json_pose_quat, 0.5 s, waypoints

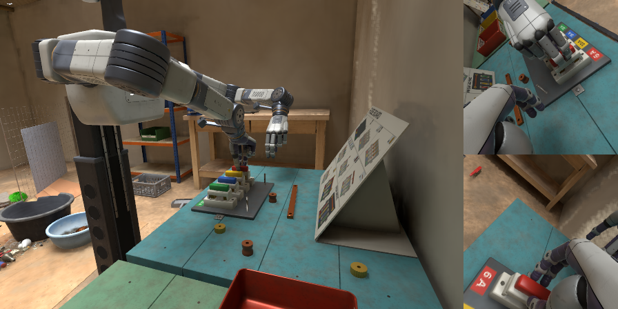R 425 101 878, 0 5 -100, -2 100 5, 18, tips 15 30 124, 24 63 125, 6 63 125, -10 43 56, -22 42 51. L 509 243 898, 0 0 -100, -3 100 0, 69, tips 15 -7 124, 24 -91 126, 6 -90 125, -10 -40 66, -21 -39 60. Base. Camera 734 -684 1138, -38 89 -25, 92 38 -5
{"right": {"position": [0.425, 0.101, 0.878], "rotation": [0.002, -0.009, 1.000, 0.023], "gripper": 0.018, "thumb": [0.015, 0.030, 0.124], "index": [0.024, 0.063, 0.125], "middle": [0.006, 0.063, 0.125], "ring": [-0.010, 0.043, 0.056], "little": [-0.022, 0.042, 0.051]}, "left": {"position": [0.509, 0.243, 0.898], "rotation": [0.001, -0.014, 1.000, 0.000], "gripper": 0.069, "thumb": [0.015, -0.007, 0.124], "index": [0.024, -0.091, 0.126], "middle": [0.006, -0.090, 0.125], "ring": [-0.010, -0.040, 0.066], "little": [-0.021, -0.039, 0.060]}, "base": [0.000, 0.000, 0.000]}

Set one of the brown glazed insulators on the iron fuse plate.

{"right": {"position": [0.429, 0.092, 0.903], "rotation": [0.001, -0.009, 1.000, 0.022], "gripper": 0.034, "thumb": [0.015, 0.022, 0.124], "index": [0.024, 0.072, 0.125], "middle": [0.006, 0.072, 0.125], "ring": [-0.010, 0.040, 0.065], "little": [-0.021, 0.040, 0.057]}, "left": {"position": [0.512, 0.232, 0.897], "gripper": 0.037, "thumb": [0.015, -0.022, 0.124], "index": [0.024, -0.072, 0.126], "middle": [0.006, -0.074, 0.125], "ring": [-0.010, -0.040, 0.065]}}
